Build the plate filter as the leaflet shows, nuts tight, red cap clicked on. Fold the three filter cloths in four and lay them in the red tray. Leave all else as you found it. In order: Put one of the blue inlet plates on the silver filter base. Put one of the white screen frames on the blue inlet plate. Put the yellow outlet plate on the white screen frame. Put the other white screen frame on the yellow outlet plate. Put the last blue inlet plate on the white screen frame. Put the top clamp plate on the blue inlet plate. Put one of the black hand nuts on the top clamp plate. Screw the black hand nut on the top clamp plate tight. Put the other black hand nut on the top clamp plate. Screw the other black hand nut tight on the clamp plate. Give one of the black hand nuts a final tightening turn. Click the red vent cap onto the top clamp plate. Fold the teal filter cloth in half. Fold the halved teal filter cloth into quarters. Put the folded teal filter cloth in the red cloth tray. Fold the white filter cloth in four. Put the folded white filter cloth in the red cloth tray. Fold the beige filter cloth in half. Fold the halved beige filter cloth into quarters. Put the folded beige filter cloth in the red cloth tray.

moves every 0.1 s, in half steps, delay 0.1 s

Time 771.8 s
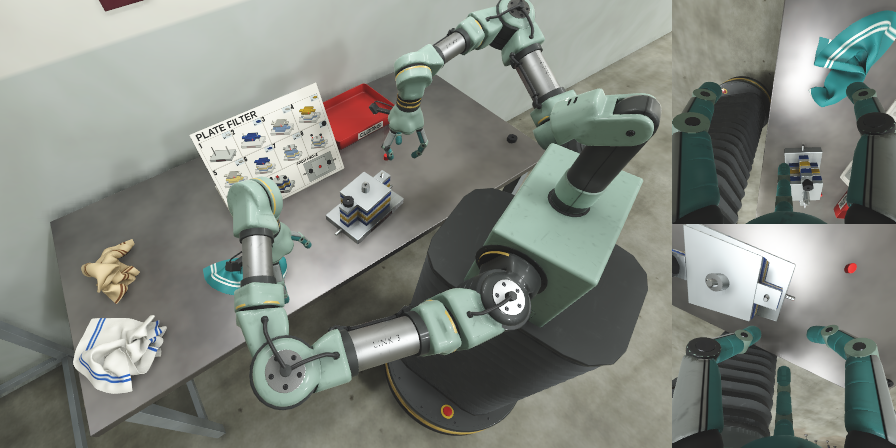C555 R545678441500600500581500559060t500462647i533519647m467519647e607610475 L463678347500600500404500529142t500582647i571459647m429459647e480634280

R599504559502488499500
R601506558500488500500
R600508556500488500500
R600508556500488500500
R602510555499490498500
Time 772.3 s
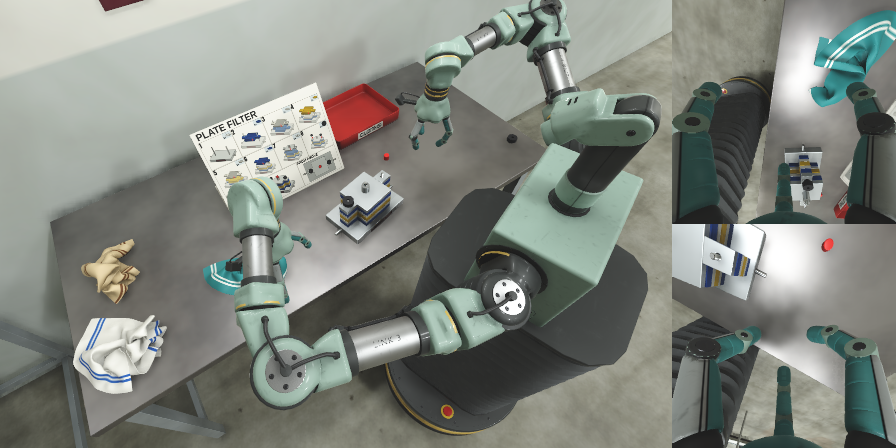C555 R564679452499600500576501565060t500462647i533519647m467519647e629614480 L463678347500600500404500529142t500582647i571459647m429459647e480634280

R602510555499490498500
R602512553499488498500
R603512553502488499500
R603514553502488499500
R603514551502488499500
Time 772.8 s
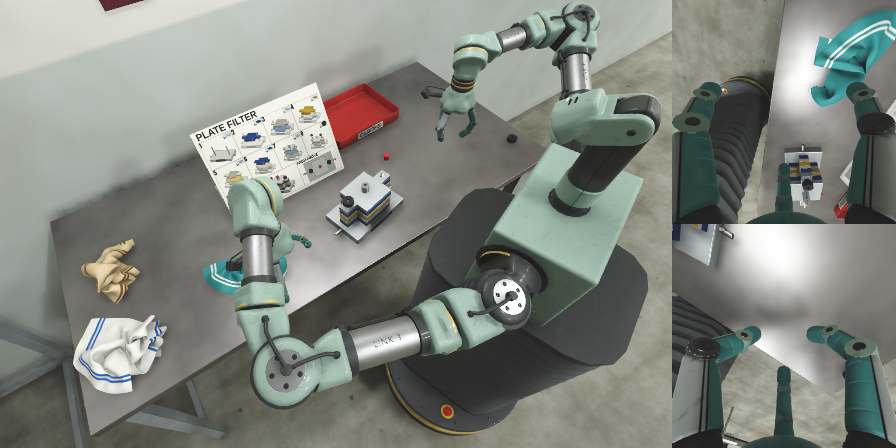C555 R584682463499600500571500571060t500462647i533519647m467519647e652621481 L463678347500600500404500529142t500582647i571459647m429459647e480634280

R601516552500488500500
R600516550500488500500
R601518552499488498500
R600520550501488497500
R598522548501488497500
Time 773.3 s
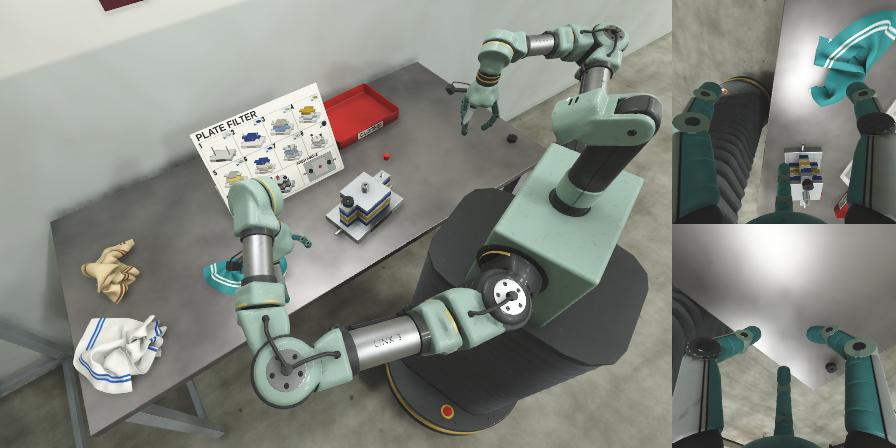C555 R603686474499600500565501576060t500462647i533519647m467519647e674634477 L463678348500600500404500529142t500582647i571459647m429459647e480634281

R597522547502488499500
R597522547500490500500
R595522547500490500500
R595524547501490497500
R593524548501488497500
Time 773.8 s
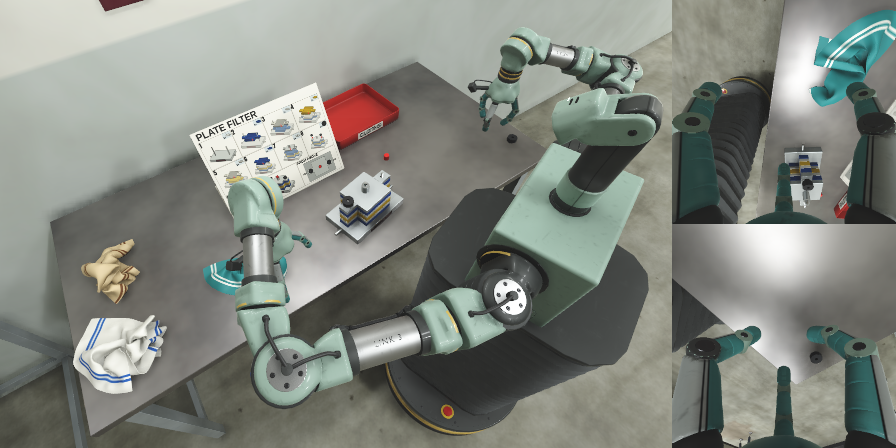C555 R622690483499600499559501581060t500462647i533519647m467519647e688651469 L463678348500600500404500529142t500582647i571459647m429459647e480634281

R591526547501488497500e548542458
R591528547502488499500e551524453
R593530548502488499500e547508454
R596536549502488499500e546506453
R596546551501488497500e539510457
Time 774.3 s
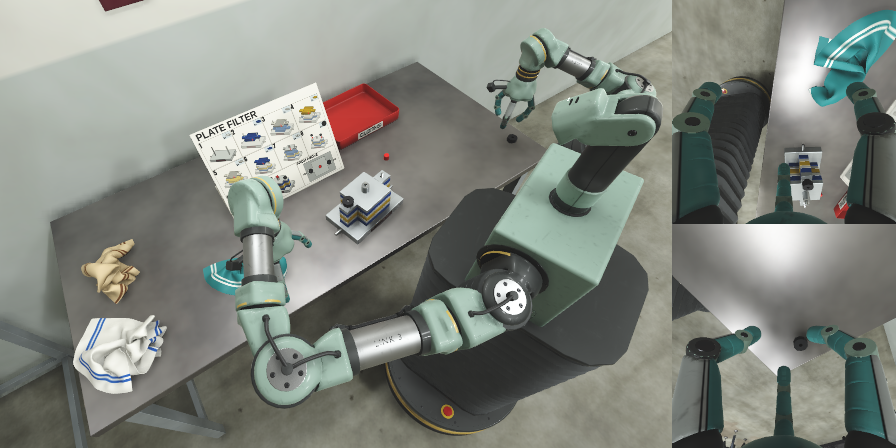C555 R639697493499600500552501586060t500462647i533519647m467519647e698658459 L463677348500600500404500529142t500582647i571459647m429459647e480634281

R591560547501488497500
R578568541502490499500
R555570526502492499500
R531566514
R512556504502496499500
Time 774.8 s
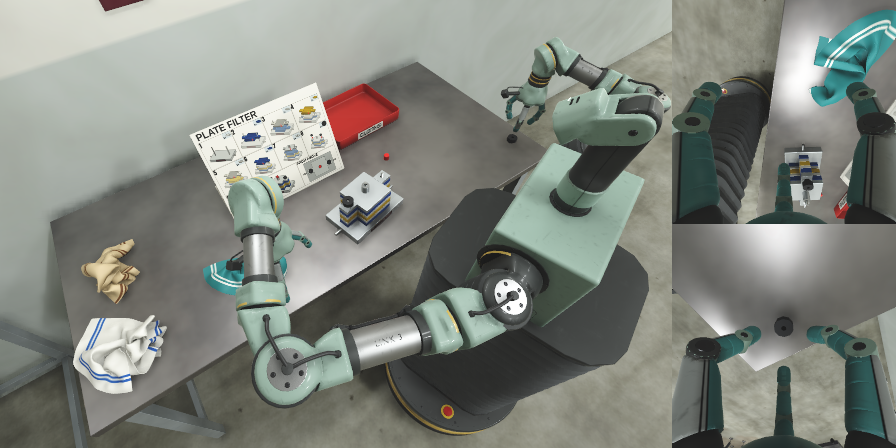C555 R653710500500600500546500589060t500462647i533519647m467519647e704661453 L463677348500600500404500529142t500582647i571459647m429459647e480634281

R504546499e499520496
R501528497e497514499
hold
hold
hold
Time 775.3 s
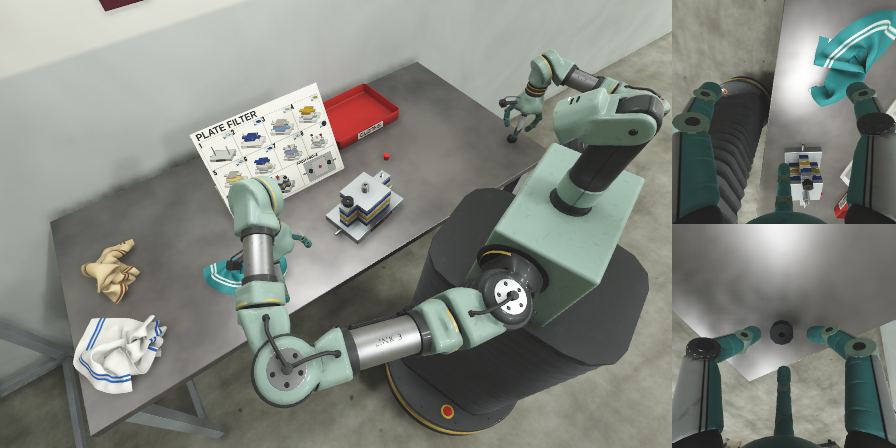C555 R653716501500600500545500589060t500462647i533519647m467519647e704664452 L463677348500600500404500529142t500582647i571459647m429459647e480634281

hold
hold
hold
R499496496
hold
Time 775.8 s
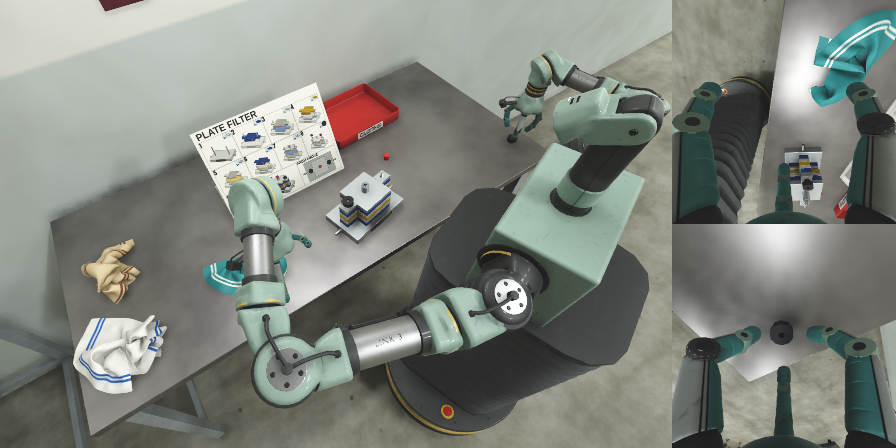C555 R653716501500600500545500589060t500462647i533519647m467519647e704664452 L463678348500600500404500529142t500582647i571459647m429459647e480634281

hold
hold
hold
hold
hold
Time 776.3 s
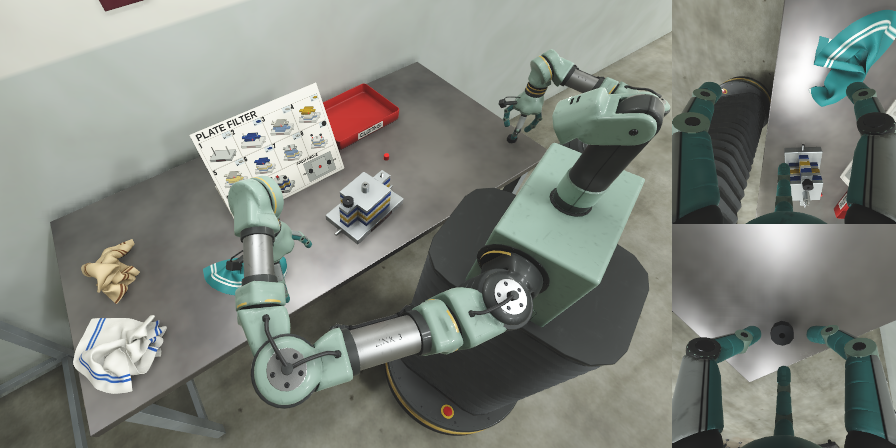C555 R653716500500600500545500589060t500462647i533519647m467519647e704664452 L463678348500600500404500529142t500582647i571459647m429459647e480634281

hold
hold
hold
hold
hold
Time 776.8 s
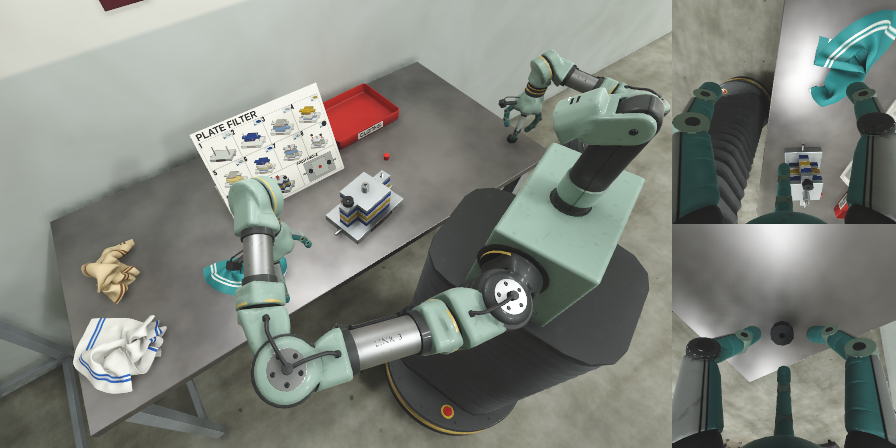C555 R653716500500600500545500589060t500462647i533519647m467519647e704664452 L463678348500600500404500529142t500582647i571459647m429459647e480634281

hold
hold
hold
hold
hold
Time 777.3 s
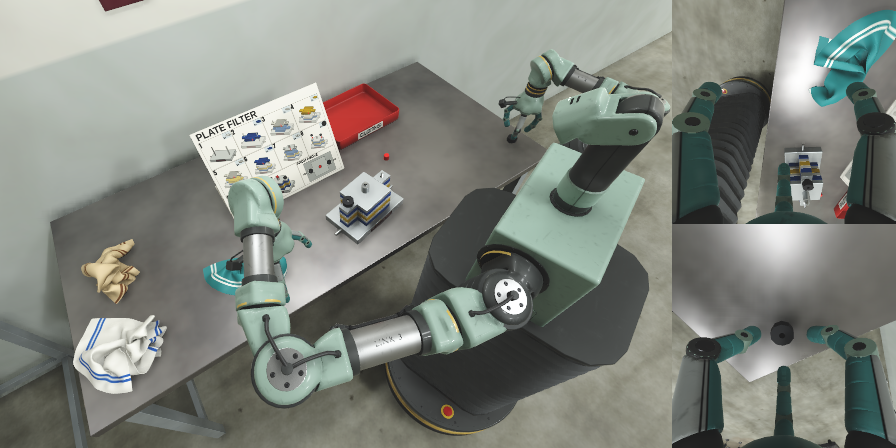C555 R653716500500600500545500589060t500462647i533519647m467519647e704664452 L463678348500600500404500529142t500582647i571459647m429459647e480634281

hold
hold
hold
hold
hold
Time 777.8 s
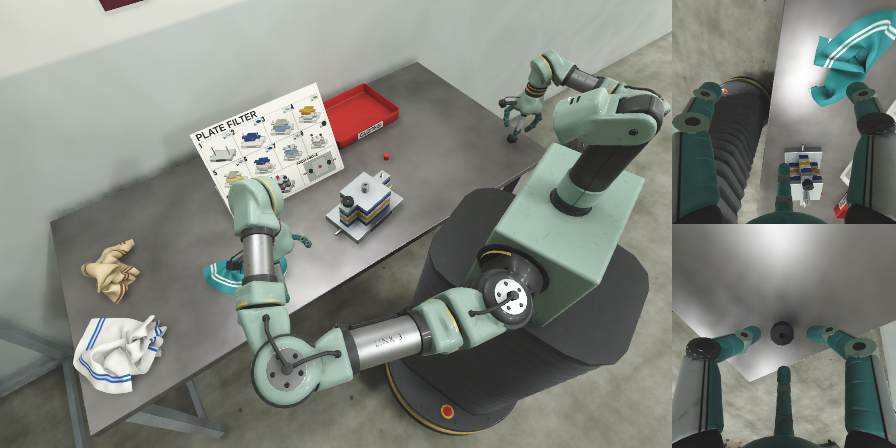C555 R653716500500600500545500589060t500462647i533519647m467519647e704664452 L463678348500600500404500529142t500582647i571459647m429459647e480634281

hold
hold
hold
hold
hold
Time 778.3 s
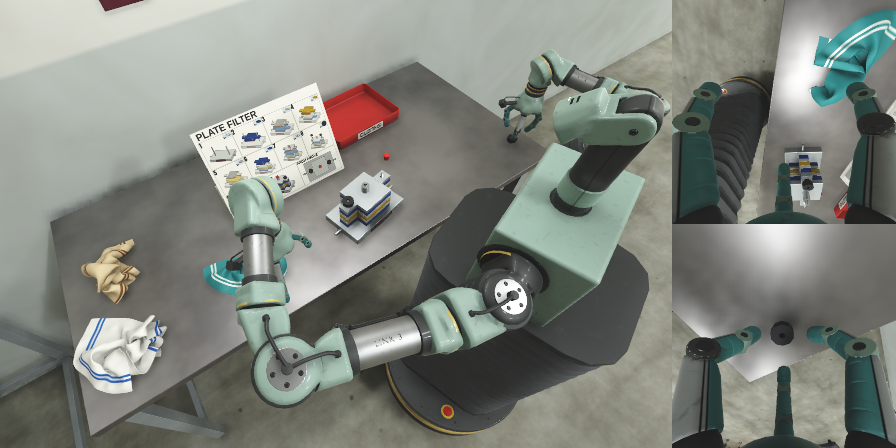C555 R653716500500600500545500589060t500462647i533519647m467519647e704664452 L463678348500600500404500529142t500582647i571459647m429459647e480634281

hold
hold
hold
hold
hold
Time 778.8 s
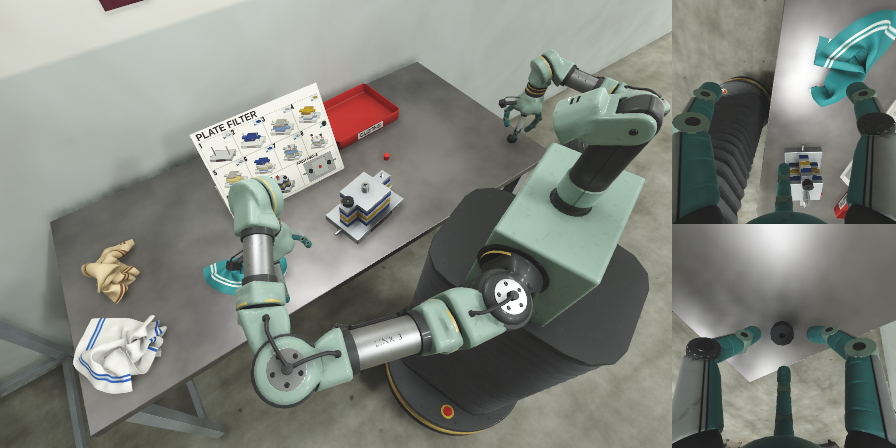C555 R653716500500600500545500589060t500462647i533519647m467519647e704664452 L463678348500600500404500529142t500582647i571459647m429459647e480634281

hold
hold
hold
hold
hold
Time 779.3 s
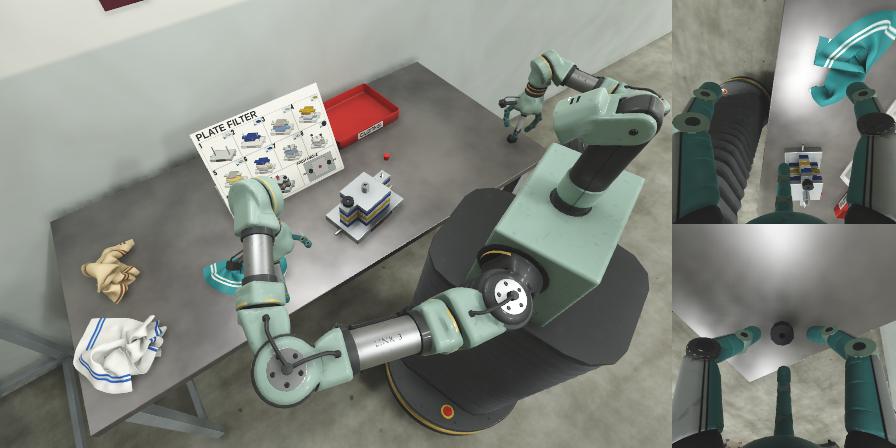C555 R653716500500600500545500589060t500462647i533519647m467519647e704664452 L463678348500600500404500529142t500582647i571459647m429459647e480634281

hold
hold
hold
hold
hold
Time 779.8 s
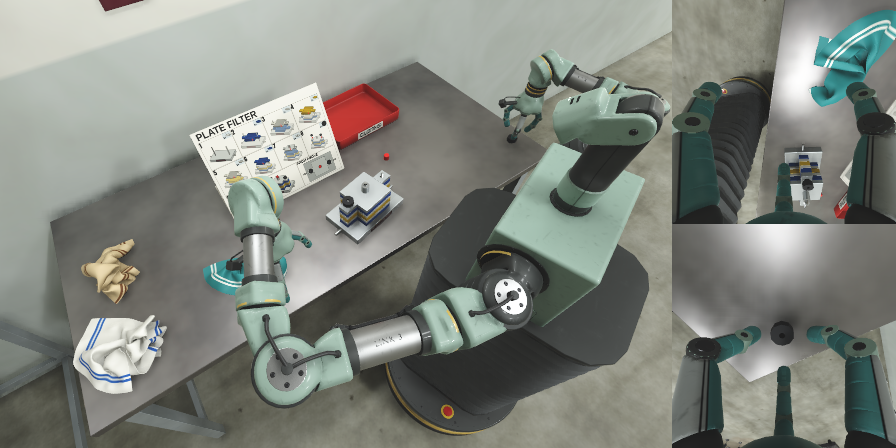C555 R653716500500600500545500589060t500462647i533519647m467519647e704664452 L463678348500600500404500529142t500582647i571459647m429459647e480634281

hold
hold
hold
hold
hold
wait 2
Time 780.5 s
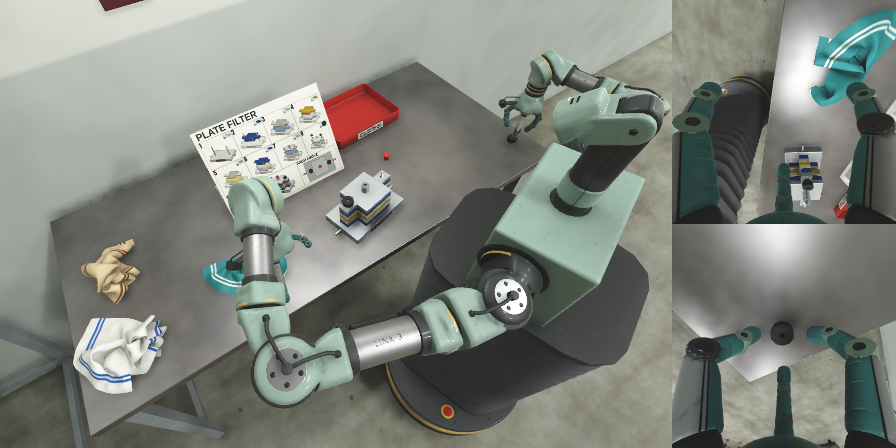C555 R653716500500600500545500589060t500462647i533519647m467519647e704664452 L463678348500600500404500529142t500582647i571459647m429459647e480634281

R499510496t500505500i496498500m504498500
R498522494t500509498i490494497m510494497
R497532493t500503500i497498500m503498500
R498536494498500501500t500508498i490494497m510494497
R499536496t500499501i502501501m498501501
R501534497
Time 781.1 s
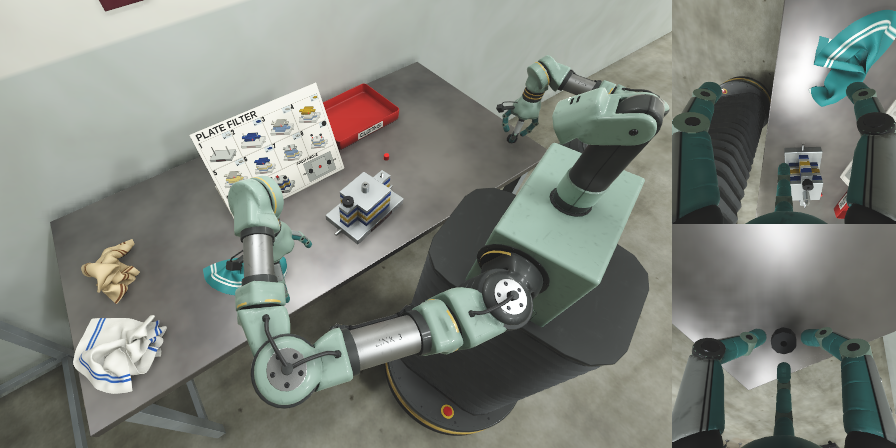C555 R653721500500600500545500589042t500470646i525514645m475514645e704665451 L463678348500600500404500529142t500582647i571459647m429459647e480634281

R501524497t500496501e501494502
hold
R501504497
hold
hold
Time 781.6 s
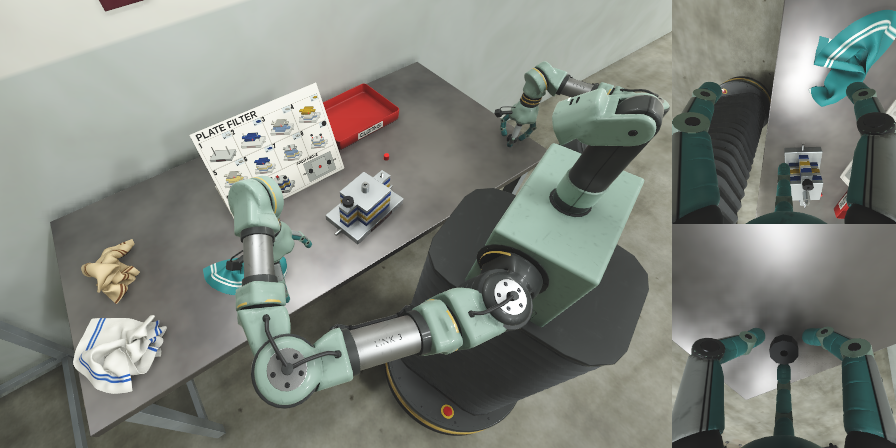C555 R653725500500600499545501589050t500467647i528516646m472516646e704664452 L463677348500600500404500529142t500582647i571459647m429459647e480634281

hold
Rt500505500i496498500m504498500
hold
Rt500505500
Rt500505500i496498500m504498500
Rt500505500i496498500m504498500
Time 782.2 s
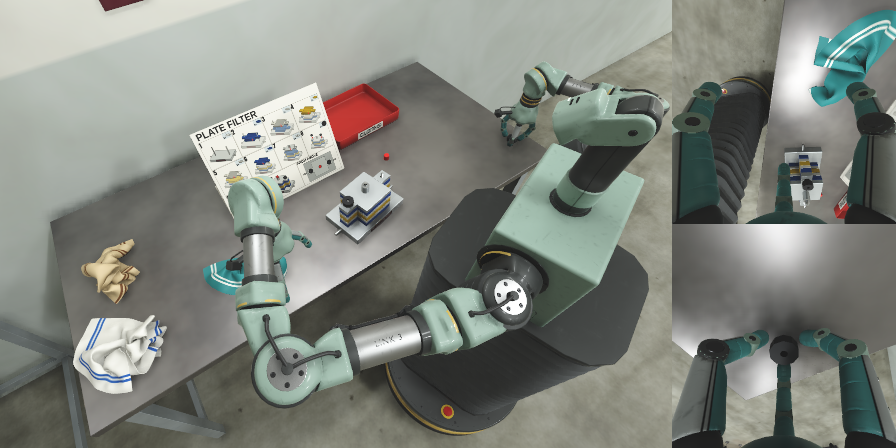C555 R653725500500600499545501589040t500473647i524514646m476514646e704664452 L463678348500600500404500529142t500582647i571459647m429459647e480634281

Rt500505500m504498500
Rt500505500i496498500m504498500
Rt500505500i496498500m504498500
Rt500505500i496498500m504498500
Rt500503498i497498498m504498498
Rt500509495i489493494m511493494
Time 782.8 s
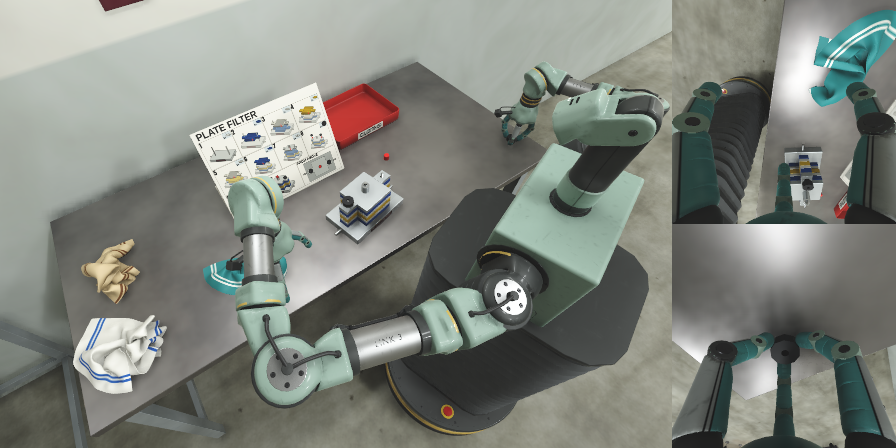C555 R653725500500600499545501589030t500479647i520512647m480512647e704664452 L463678348500600500404500529142t500582647i571459647m429459647e480634281

Rt500515493i482489490m518489490
Rt500516492i480488489m519488489
Rt500515493m519489490
hold
hold
Rm518490490
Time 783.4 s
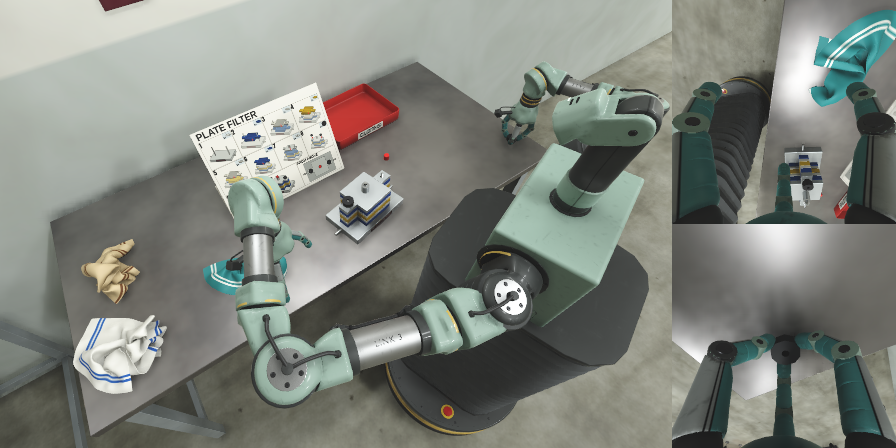C555 R653725500500600499545501589026t500480646i519511646m482511646e704664452 L463678348500600500404500529142t500582647i571459647m429459647e480634281

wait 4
R501482497
R501464497
R501440497
R499422498
R493412494501496497500e492480514
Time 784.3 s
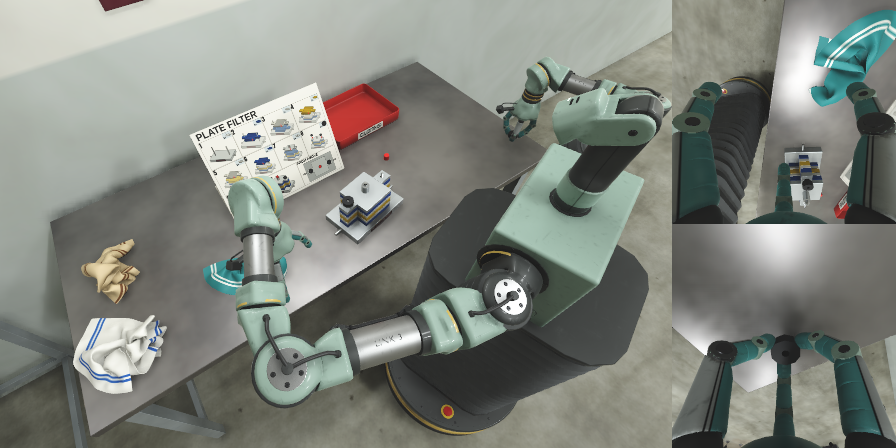C555 R653718500499600500545501589026t500480646i519511646m482511646e704662452 L463678348500600500404500529142t500582647i571459647m429459647e480634281

R486406490501490497500
R469406482502484499500
R451408472500480500500
R430412462500478500500
R416418453499478498500
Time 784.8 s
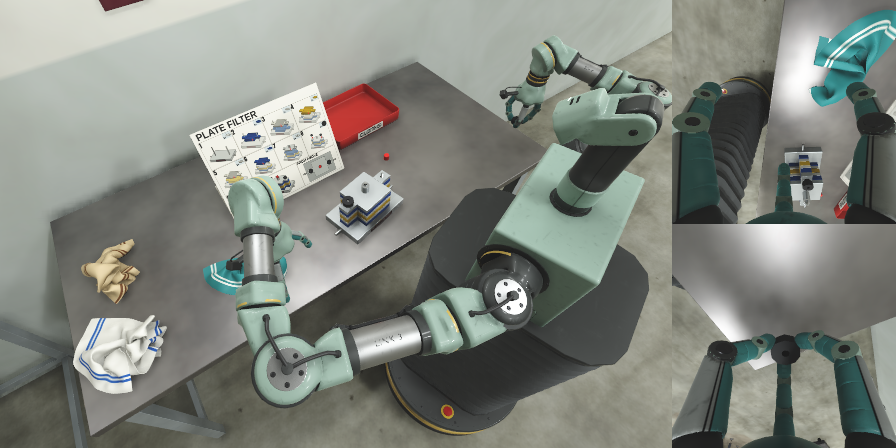C555 R646701496500600500536500593026t500480646i519511646m482511645e702657456 L463677348500600500404500529142t500582647i571459647m429459647e480634281

R405424448500480500500
R400434444500480500500
R400446446500478500500
R402456445500476500500
R407466448500474500500
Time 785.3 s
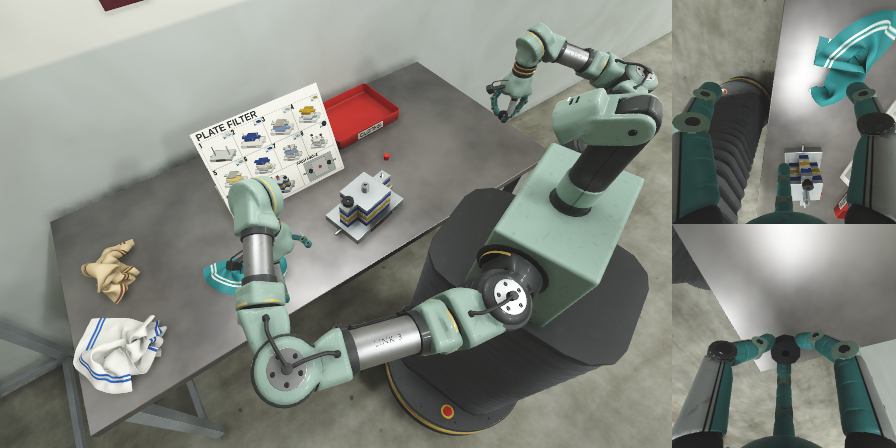C555 R627689487501600501522499597026t500480646i519511646m482511645e691650466 L463678348500600500404500529142t500582647i571459647m429459647e480634281

R409472447498472501500
R409476447498472501500
R407478446498470501500m518491490
R406478444500470500500e413454546
R403480443500470500500
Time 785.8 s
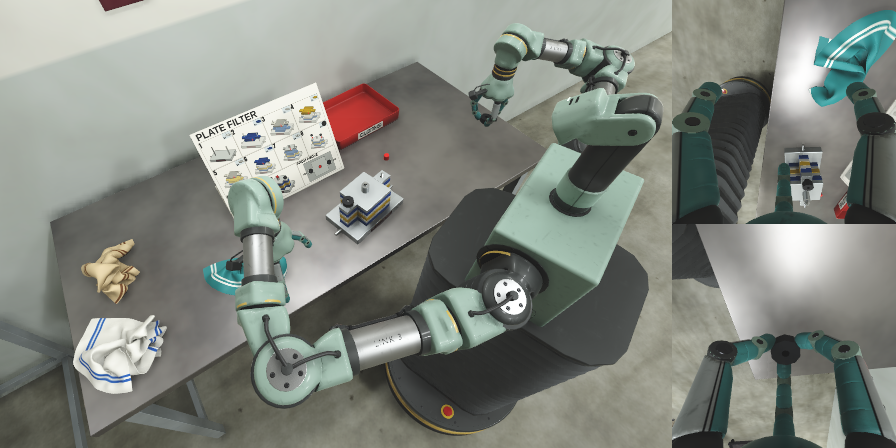C555 R609684477501600501503499600026t500480646i519511646m482511645e676642476 L463678348500600500404500529142t500582647i571459647m429459647e480634281

R403480443501470502500
R403482441501470502500
R403484441499470503500
R402484439498470501500
R400486440498470501500
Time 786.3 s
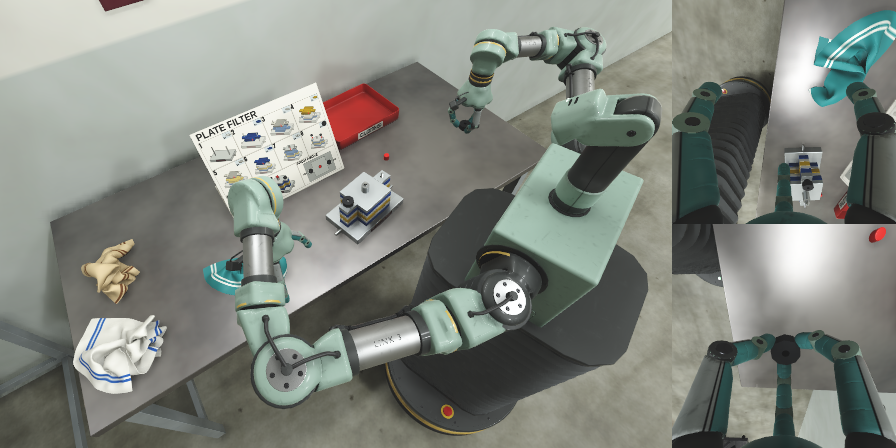C555 R589681466500600501483499599026t500480646i519511646m482511645e656634483 L463678348500600500404500529142t500582647i571459647m429459647e480634281

R398486440500470500500
R398488440500470500500
R399490442500470500500
R397492443499470503500
R398492445499470503500m518492491
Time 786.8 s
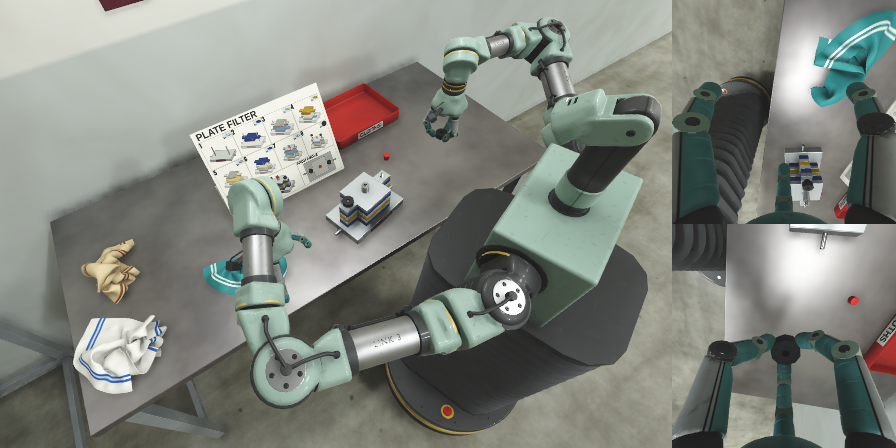C555 R569679454501600501464499593026t500480646i520511646m482511645e631629485 L463678347500600500404500529142t500582647i571459647m429459647e480634281

R398494445499470503500
R398494447501470502500
R399496448500470500500
R397500449500472500500
R396506452500472500500
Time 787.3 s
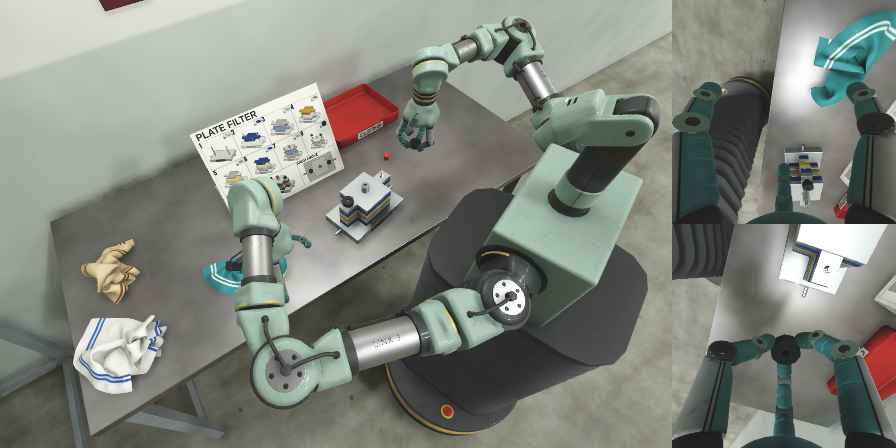C555 R551679445500600501447499585026t500481646i520511646m482511645e612626482 L463678347500600500404500529142t500582647i571459647m429459647e480634280

R397512454501474502500
R409516462501476502500
R426518468499480503500
R449522479499486503500
R467524487499490503500
